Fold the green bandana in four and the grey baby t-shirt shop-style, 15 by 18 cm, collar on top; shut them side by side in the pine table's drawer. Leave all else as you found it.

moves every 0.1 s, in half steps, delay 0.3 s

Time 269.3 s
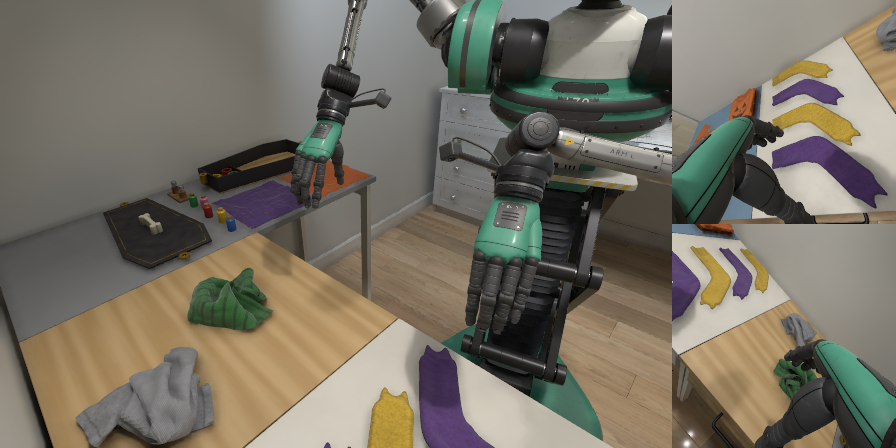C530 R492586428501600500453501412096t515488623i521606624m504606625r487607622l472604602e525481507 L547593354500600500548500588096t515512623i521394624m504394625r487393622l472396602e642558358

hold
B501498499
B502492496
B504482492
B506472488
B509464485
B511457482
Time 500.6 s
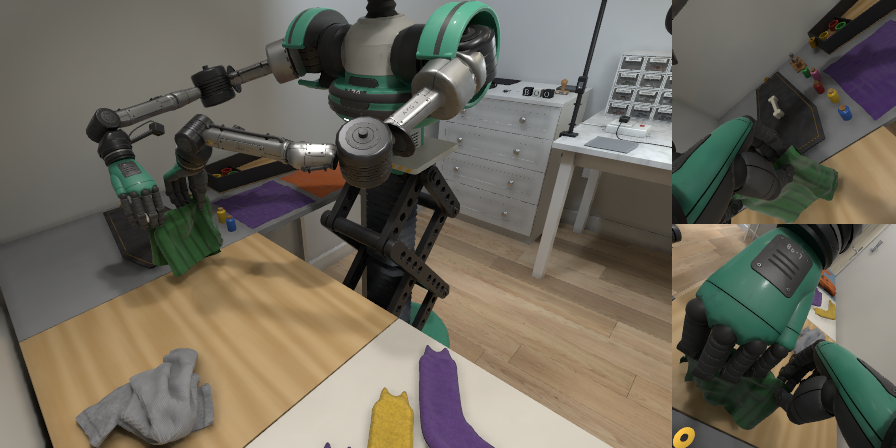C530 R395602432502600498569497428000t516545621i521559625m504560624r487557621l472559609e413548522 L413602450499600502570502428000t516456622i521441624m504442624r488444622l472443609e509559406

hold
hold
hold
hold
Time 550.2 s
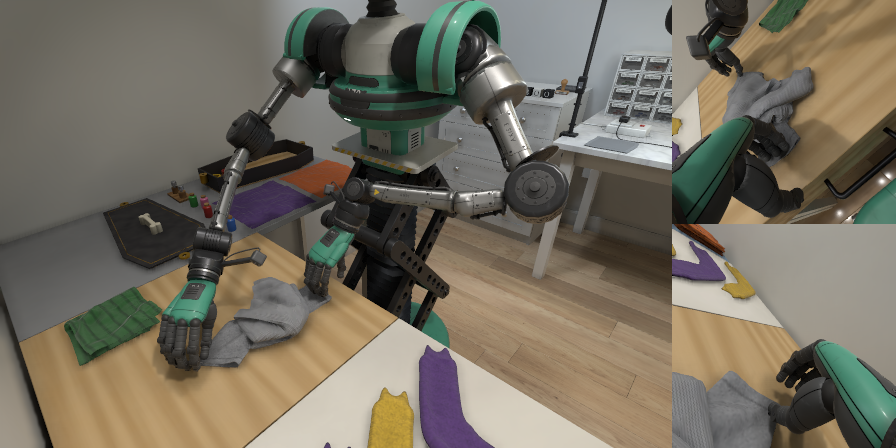C530 R431638367495592460490460409026t515526625i521567625m504567625r487568622l472570609e441574487 L488640424507600505582491556051t515486624i521421626m504421625r487420622l472418609e580576395

R476504496t499497501 L510506516500506500500
R477504494499502501500 L511504514i499501499
R477504494499504501500 L511504514501504499500m500501501
R482504496t500497500 L511504514501504499500
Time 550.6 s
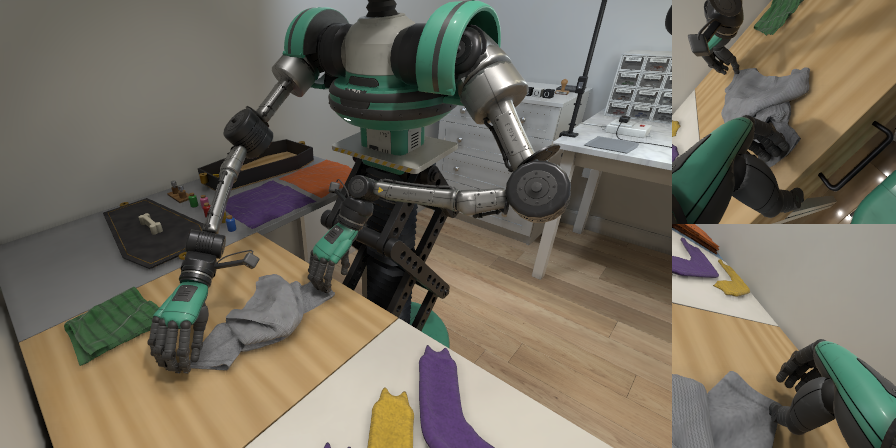C530 R428638366495591459489459409026t514526624i521567625m504567625r487568622l472570609e441571484 L490640427507600504584492553050t515486624i521421626m504421625r487420622l472418609e581576395

R482504496 L507504513501504499500
R483502497 L507504510501504499500
R489502497499502499500 L506504508i501499501
R494502500 Lm500499500
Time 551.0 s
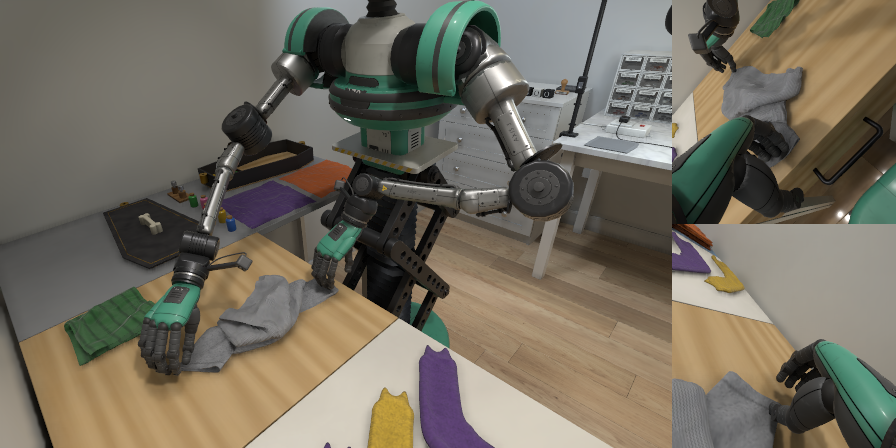C530 R424638365494591459488458410026t515526624i521567625m504567625r487568622l472570609e441568481 L492640429507600504586492551050t515486624i520422625m504421626r487420622l472418609e583576396

Rt499497501
hold
hold
hold
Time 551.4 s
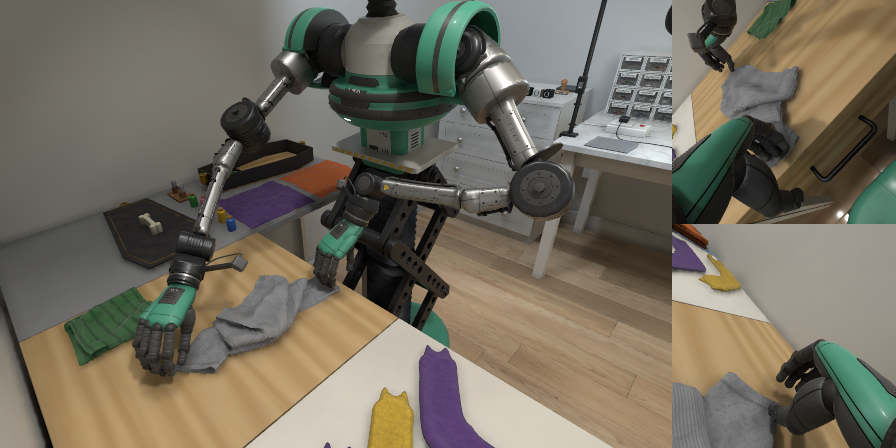C530 R422639364495591458487458410027t515526624i521567625m504567625r487568622l472570609e441565479 L493640431507600504586492550050t515486624i521420625m504421625r487420622l472418609e583576396

R499498499501498501500t500495500i500502500m500502500r500502500l500502500 L500502500t500497500i500502500m500501500r500505500l500505500
R499494499 L500498500500502500500t500492499i500504499m500502499r500506500l500506500
R503486497503494500500t500495500 L499492499500504500500t500499500i500501500m500501500r501500500l501500500
R504482499504492499500t500495500i500503500m500503500r500503500l500503500 L500486497500504500500t500499500i500502500m500502500r501500500l501500500
R508476497506490500500t500493500i500506500m500506500r500507500l500506500 L499480496499506501500t500498500m500501500r500503500l500503500
R506480503508488500500t500497500r500506500 L499482493499510501500t501491499i500505500m500502500
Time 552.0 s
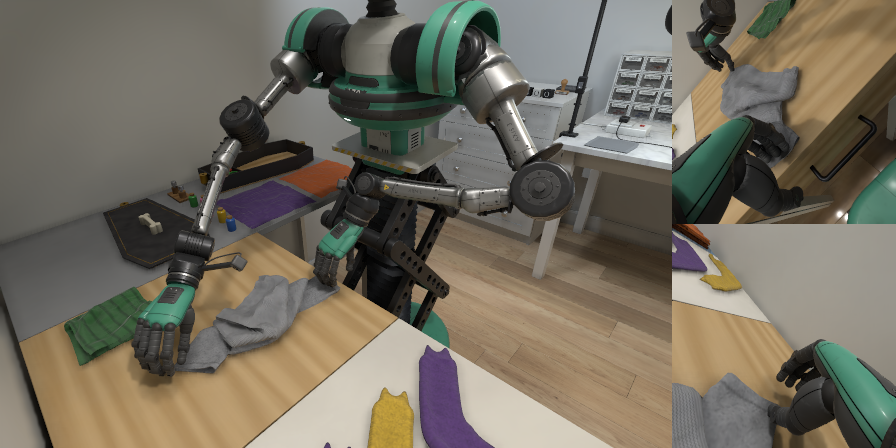C530 R422638364494591459488459410031t515523625i521569625m504569625r487569622l472571609e441564478 L493640431507600504586492550046t515483624i521422625m504422625r487424622l472422609e584576396

R503482508511482500500 L494482489499518504500t500499500i500501500m500501500r499501500l500501500
R499482516513476501500t500502500 L491484483499526504500t500503500m500501500r500498500l500498500
R503486523516474501500 L489486475499530504500i500499500
R504490530518474501500 L486486469499532504500l500498500
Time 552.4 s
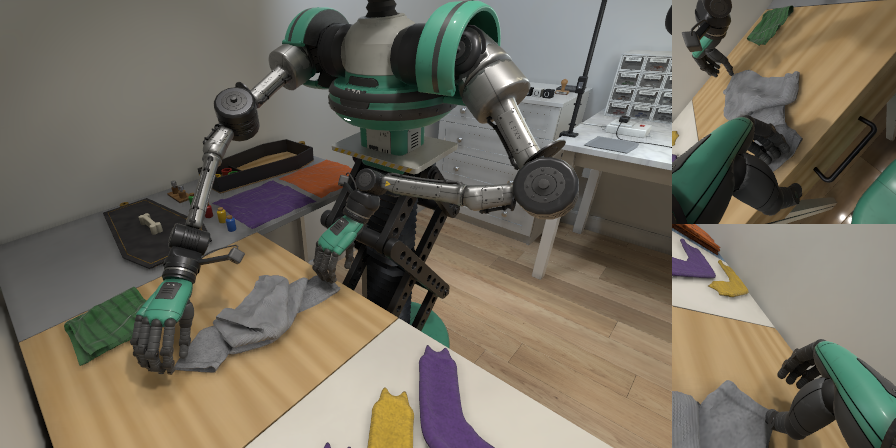C530 R424635364497593462494462408042t515517625i521574625m504574625r487575622l472577610e438555475 L493637430507600503589493546040t515479624i521424625m504423625r488426622l472425609e584574395

R507492535518472501500 L483488466500532506500
R507494535516472501500t500498500i500502500m500502500r500502500l500502500 L483490466500532506500t500499500i500501500m500502500l500501500
R511496534516474501500 L484492465500532506500t500496500i500502500m500501500r500501500l500501500
R511496531516474501500i500502500 L486494469499532504500t500499500i500501500m500501500
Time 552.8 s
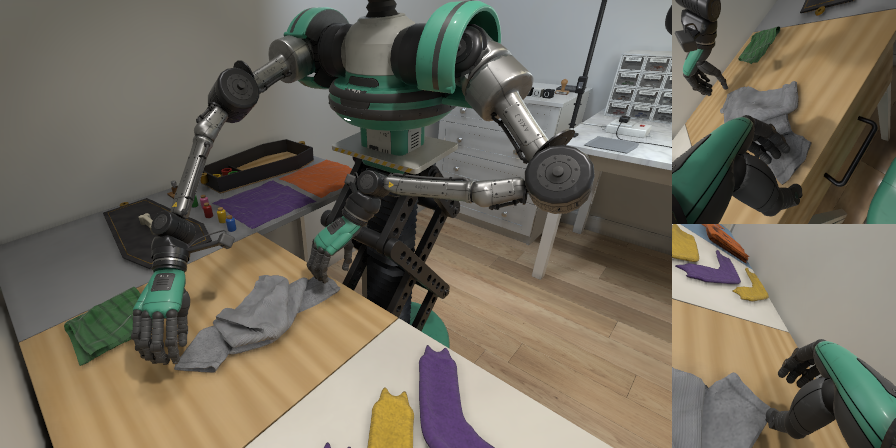C530 R424632369502596471510471405042t515518625i521575625m504575625r487576622l472577609e439545470 L491634425504600501596496528042t515482624i521425625m504424625r488425622l472423609e586568391

R511502531517476503500 L486502469499530504500
R513510532516478504500 L486508475501528504500
R514514528516480507500 L486512477501526504500e487480485
R513518524514480506500 L487514482501526504500
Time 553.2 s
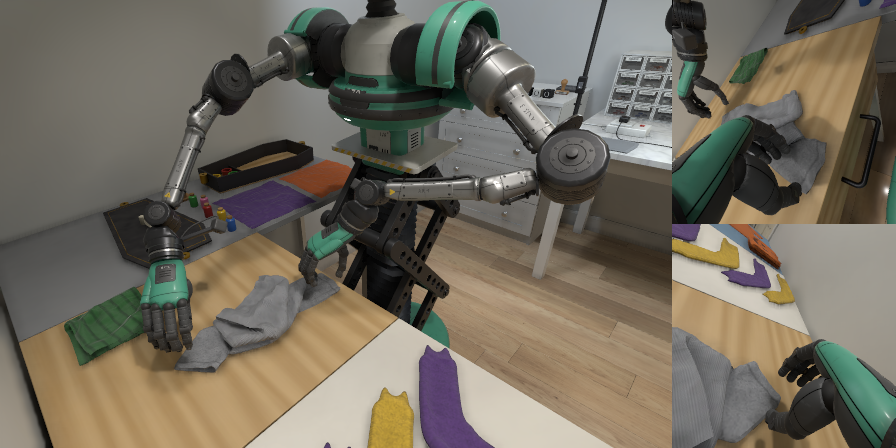C530 R426631376505598482529482406045t515517625i521577625m504577625r487578622l472579609e436541471 L487632418501600500600500505039t515480624i521426625m504425625r488425622l472423609e587562387

R509518514510484504500 L493516487500520503500
R503518506506490503500 L497518494500512503500
R501516501 L499516499
R500514500 L501514501
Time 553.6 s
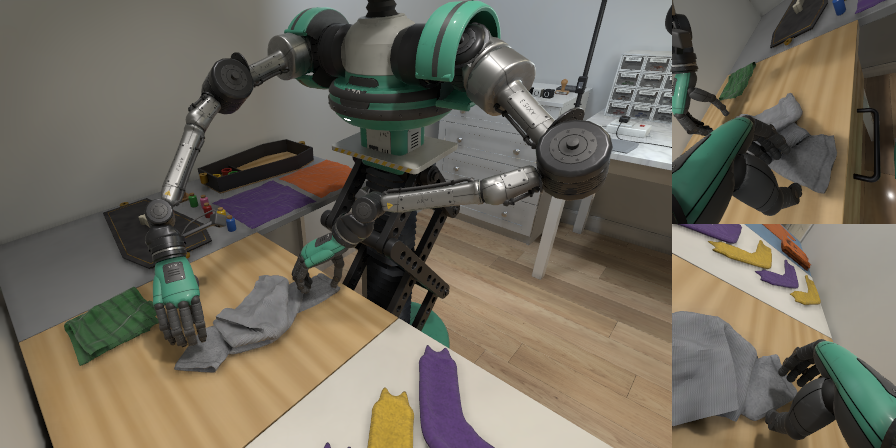C530 R428634382503600494544494411045t515517625i521577625m504577625r487578622l472579609e437542471 L484635413497600501599503484040t515481624i521426625m504425625r488425622l472423609e584558384

R501512501e501522504 L501512501
R500508500e500518506 L501508501
L500504500
hold
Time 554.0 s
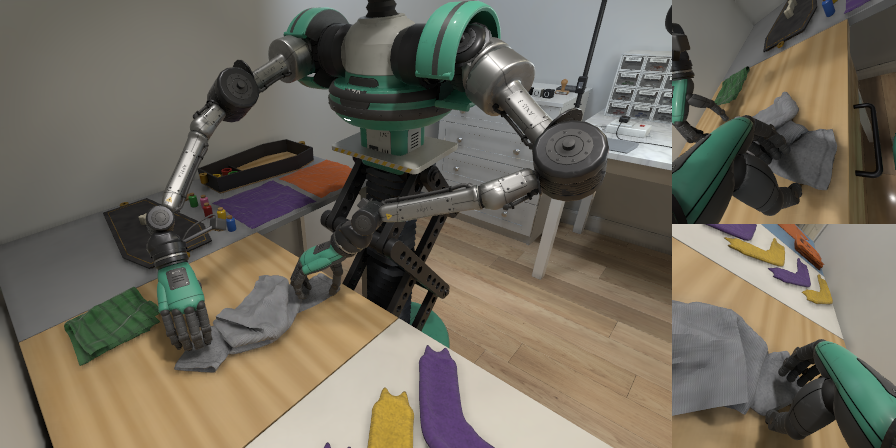C530 R428638383502600496547496412045t515517625i521577625m504577625r487578622l472579609e439546470 L484638413496600501598504481040t515481624i521426625m504425625r488425622l472423609e584559384

hold
hold
hold
R500502500 L499502501
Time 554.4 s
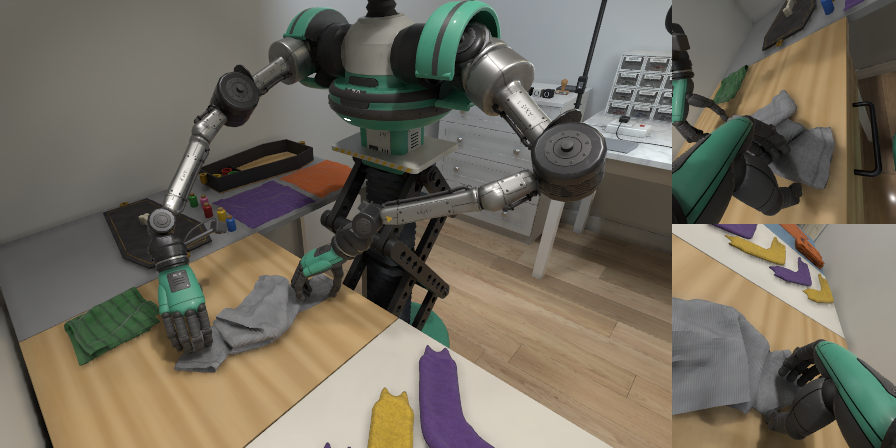C530 R429638383502600496547495412045t515517625i521577625m504577625r487578622l472579609e439548471 L484639413496600501598504481040t515481624i521426625m504425625r488425622l472423609e584559384

R500504500
R501506501 L500504500
R500506500e501514504 L500504500
R500506500e503516503 L500506500
R500506500e504516501 L500506500
R500506500e506512500 L500506500
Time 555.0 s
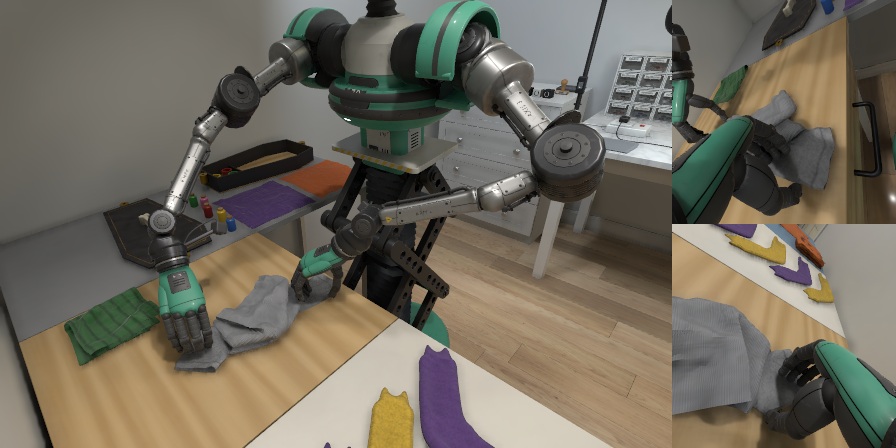C530 R429639383502600496547495412045t515517625i521577625m504577625r487578622l472579609e440548471 L484639413496600501598504481040t515481624i521426625m504425625r488425622l472423609e583559384

R500506500e506512500 L500506500
R500506500e506512500 L500506500
R500504500e503510500
Re503506500 L500506500
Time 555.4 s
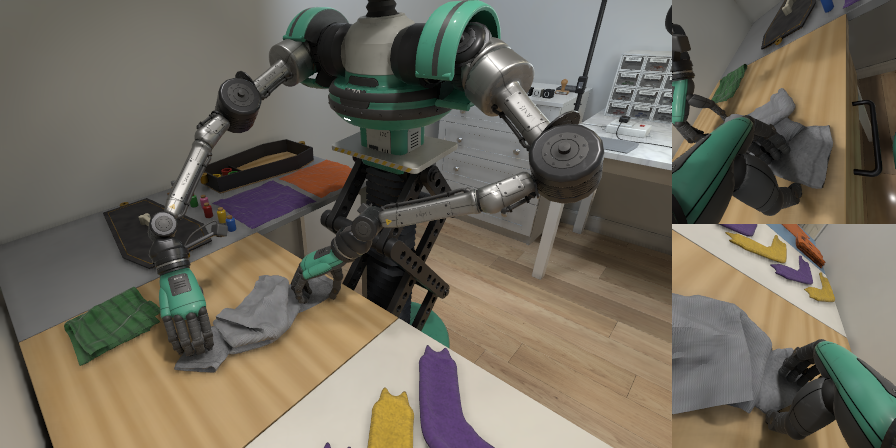C530 R429640383502600496547495412045t515517625i521577625m504577625r487578622l472579609e440551471 L483640413496600501598504481040t515481624i521426625m504425625r488425622l472423609e583560385

R500504500 Lt500500501
Lm500500501
R500504500501500499500t501500500
hold
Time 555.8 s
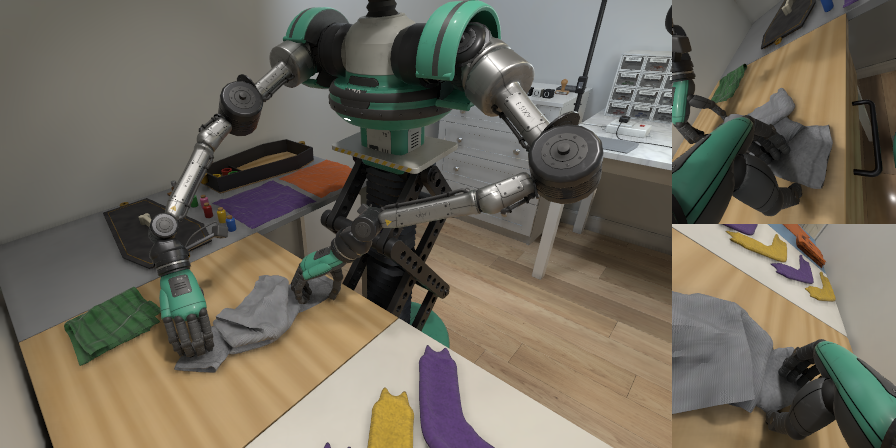C530 R429641383502600496547495412045t514517625i521577625m504577625r487578622l472579609e441553471 L483641413496600500598504481040t515481624i521426625m504426625r488425622l472423609e583560385

Rt501499500
hold
Rt500504500i500495500m500495500r500495500l501496500 Lt500497500i500501500m500501500r500504500l500505500
Lt500492499i500503500m500503499r500506500l500507500
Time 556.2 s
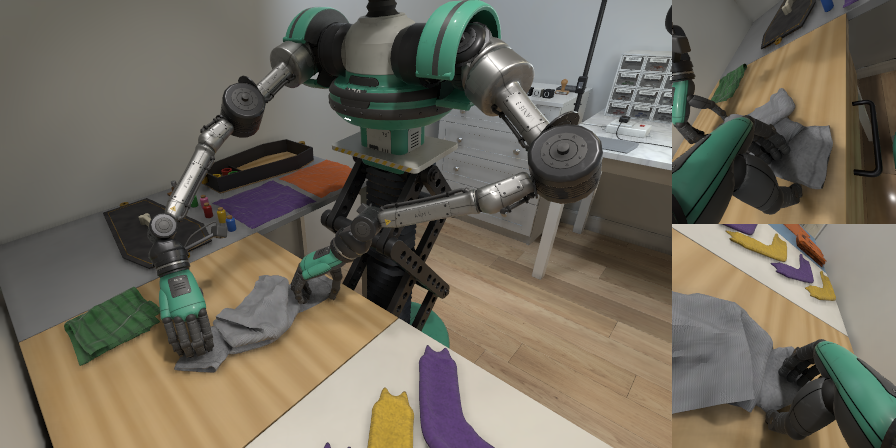C530 R429641382502600496547496412045t515517624i521577625m504577625r487578622l472579609e442554471 L483641413496600500598504481040t515481625i521426625m504426626r488425622l472423609e583560384

Rt500502500i500500501m499500500r500494500l500495500 L500508500500500500500t501487498i500506499m500504499
Rt501509499i500498500m500499500r500495500l500495500 Lt501486497i500506499m500504499r500503500
Rt501516497i500494499m500497499 L500506500t500501500i500499500m500499500r500496500l500496500
Rt502519496i500491498m500495499 Lt499508501i500496501r500496500
Ri500493498m500495499r500497500l500497500 Li500495501m500497501
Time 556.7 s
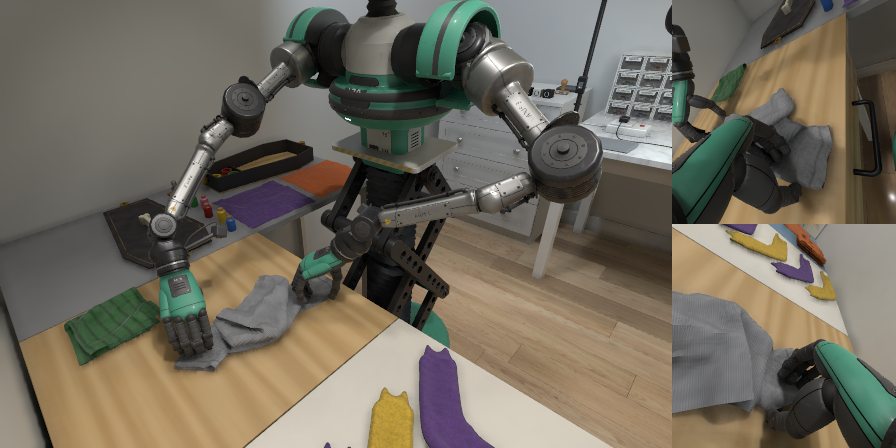C530 R428641383502600497547496412041t515518624i521574625m504573625r487573622l473575609e442554471 L483641413497600500598503481034t515478624i521429625m504429625r488431622l472429609e583560384

R501500501t500503500i500497500r500496500l500496500 Lt500507501i500496501m500497501
Rt499496502r500496500l500496500 Lt500506501
Rt499495502i500501501m500499501r500498500 Lt500501500i500500501m500499500r500504500l500504500
Rt499494502i500502501m500501501r500502500l500501500 Lt500494500i500504500m500502500r500506500l500505500
